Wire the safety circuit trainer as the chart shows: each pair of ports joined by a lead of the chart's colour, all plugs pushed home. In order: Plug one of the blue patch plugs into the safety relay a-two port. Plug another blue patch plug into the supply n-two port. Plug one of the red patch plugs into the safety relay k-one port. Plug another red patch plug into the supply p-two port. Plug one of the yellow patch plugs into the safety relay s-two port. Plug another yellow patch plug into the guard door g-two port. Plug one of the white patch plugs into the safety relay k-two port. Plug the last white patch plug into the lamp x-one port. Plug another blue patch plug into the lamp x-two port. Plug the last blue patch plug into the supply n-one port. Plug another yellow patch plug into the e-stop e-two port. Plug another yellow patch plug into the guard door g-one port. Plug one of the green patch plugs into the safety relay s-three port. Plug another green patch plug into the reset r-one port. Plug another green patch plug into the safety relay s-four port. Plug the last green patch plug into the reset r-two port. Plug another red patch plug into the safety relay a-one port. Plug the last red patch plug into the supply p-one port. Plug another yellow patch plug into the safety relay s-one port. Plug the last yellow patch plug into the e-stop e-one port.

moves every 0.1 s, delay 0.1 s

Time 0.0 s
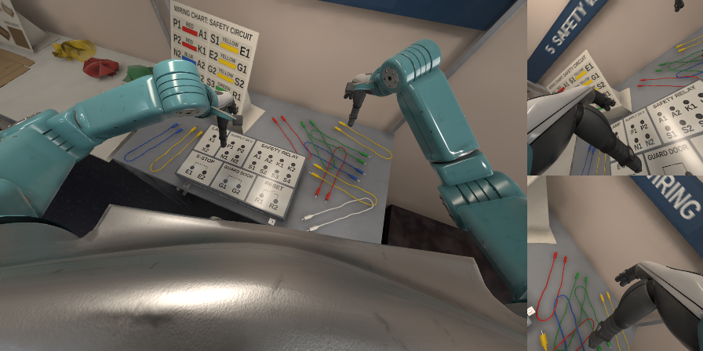C564 R566599359500600500514500599096t515488623i521606624m504606625e598576276 L474595338500600500486500401096t515512623i521394624m504394625e400565302

hold
Lm500502500
Li498500500m500519499
Li496500500m500544485
Li495500500m501556462
Lm502543456
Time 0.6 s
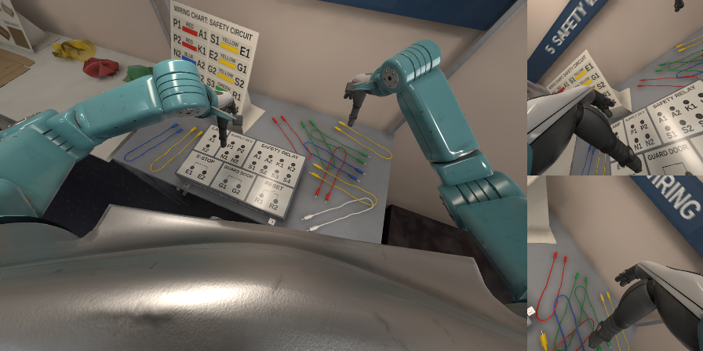C564 R566599359500600500514500599096t515488623i521606624m504606625e598576276 L474595338500600500486500401087t515512623i518395624m504426618e400565302

Li498500500m502519468
hold
Lm500502493
Lm500500495
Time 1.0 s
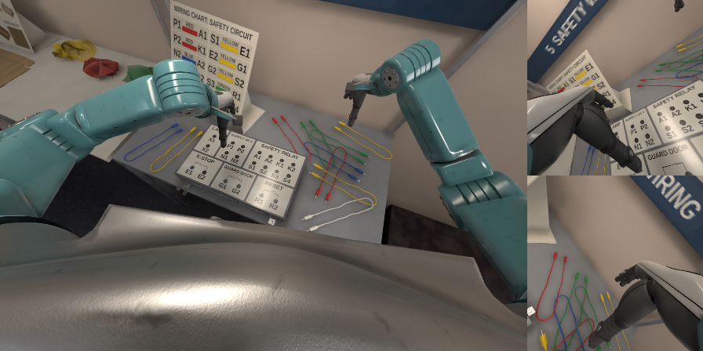C564 R566599359500600500514500599096t515488623i521606624m504606625e598576276 L474595338500600500486500401072t515512623i516395624m506456579e400565302

Rm500498500
Ri498500500m500481499
Ri496500500m500456485
Ri495500500m501444462
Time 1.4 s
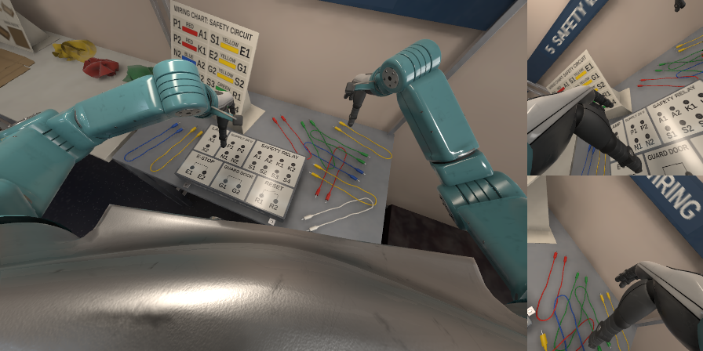C564 R566599359500600500514500599096t515488623i520606624m504595625e598576276 L474595338500600500486500401072t515512623i516395624m506456575e400565302

Rm502457456
Ri498500500m502481467
Rm501495486
Rm501499493
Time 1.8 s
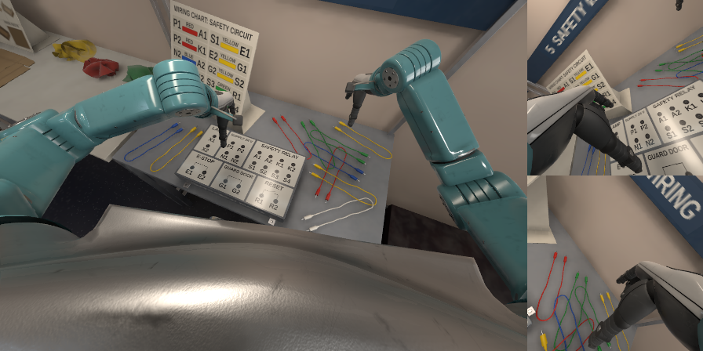C564 R566599359500600500514500599071t515488623i516604624m506544580e598576276 L474595338500600500486500401072t515512623i516395624m506456575e400565302

Ri499499500m500500495
R506498497500498501500t500506501i499494501 L494499503500502499500t500494501i499506501
R516495493500494502500t500511501i500489501 L484497509500505498500t500489501i499511501
R527491488500491503500t500512501i500486499 L472495515499507498500t500488501i500511501
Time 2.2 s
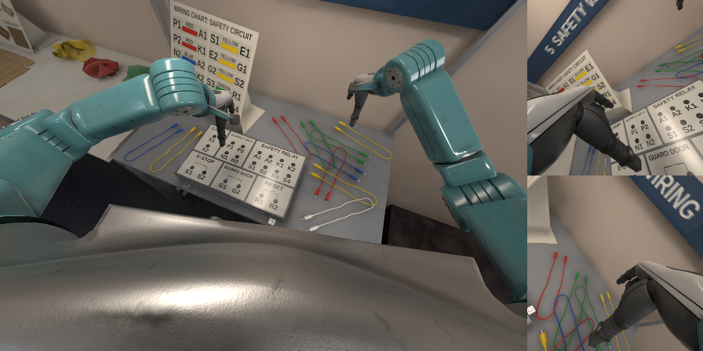C564 R568598359499600500512500599066t515491624i515601625m506544574e599576276 L472594339501600500484500401067t515509624i515398625m506456575e398564301

R535489483500488504500t500511499i500487493 L464493519499510497500t500489499i500512495
R540488482500486505500t500511494i500487486 L460492521499511496500t500490494i500513488
R541487482500486505500t500513486i501488484 L458492522499512496500t500488487i501514483
R541487482500486505500t500511484i501490489 L458492523499512496500t500489484i501511487
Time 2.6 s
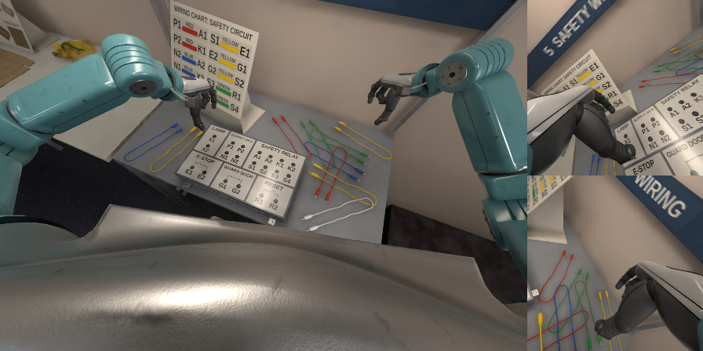C564 R583593352494600499494500600041t516507621i515582615m506544574e610573266 L457592347505600498469500405043t516494621i515417617m506456575e384557292

R540488482499486505500t500509487i501490495 L458493523499511496500t500490487i501510493
R540487482499486505500t501511493i501490499 L459493523499511496500t501489493i501510498
R540487482498486505500t501510498i501490500 L459493523498512496500t501490497i501511500
R534489485498489504500t502511499i501495500 L459492523498512497500t502489499i501505500
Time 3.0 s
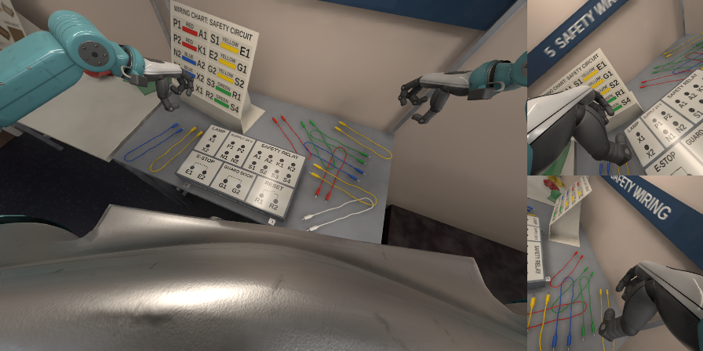C564 R600588344487599497473500596021t516520606i517569607m506544574e620567257 L439588357510599495454500411022t516480607i517430607m506456575e376549284

R524492489499492503500t500503501i500499500 L459492522498512497500t501493500
R514496494499495501500t500501499i501496498m500500499 L466494518499510498500t500500499i501504498m500500499
R506499497t500497500i500498500m500500501 L476496513499507498500t499506500i500502500m500501500
R502500499t501502500m500500501 L486498508499504499500t500501500m500501500
